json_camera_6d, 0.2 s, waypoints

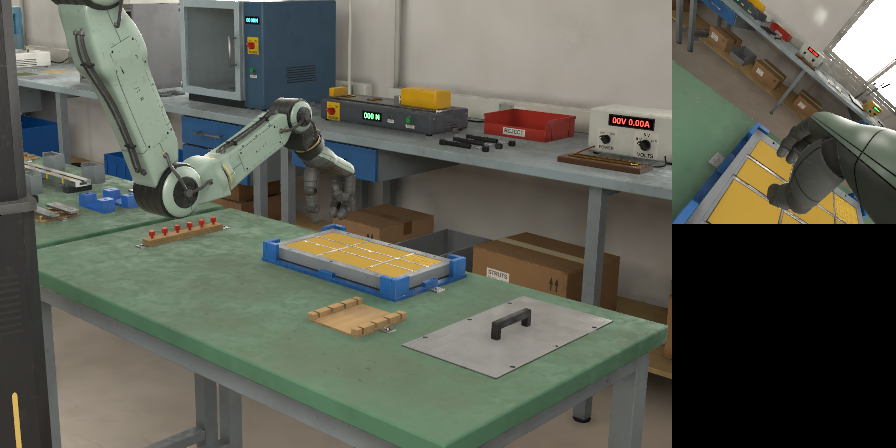R -20 -24 2131, 0 97 25, 71 -18 69, 44, tips 19 25 149, 31 87 150, 8 88 150, -13 48 80. Base. Camera 624, 0 -97 -26
{"arm": {"position": [-0.020, -0.024, 2.131], "rotation": [-0.709, -0.179, 0.683, 0.706, -0.180, 0.685], "gripper": 0.044, "thumb": [0.019, 0.025, 0.149], "index": [0.031, 0.087, 0.150], "middle": [0.008, 0.088, 0.150], "ring": [-0.013, 0.048, 0.080]}, "base": [0.000, 0.000, 0.000]}

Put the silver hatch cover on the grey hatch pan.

{"arm": {"position": [-0.005, -0.019, 2.112], "rotation": [-0.658, -0.191, 0.729, 0.753, -0.167, 0.636], "gripper": 0.038, "thumb": [0.019, 0.028, 0.148], "index": [0.031, 0.085, 0.150], "middle": [0.008, 0.086, 0.150], "ring": [-0.014, 0.049, 0.080]}, "base": [0.000, 0.000, 0.000]}
